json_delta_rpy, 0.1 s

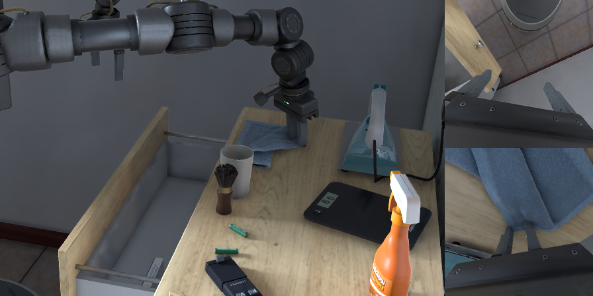R 702 -482 856, 20 -1 -98, 7 100 0, 25. L 457 -9 917, 0 0 -100, 0 100 0, 110. Camera -421 -1598 1632, 56 69 -46, 80 -60 5

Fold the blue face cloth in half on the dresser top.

{"right": {"position": {"x": 0.3, "y": 0.3, "z": -0.1}, "rotation": {"roll": 0.1, "pitch": 0.1, "yaw": 0.1}, "grip": 0.18}}
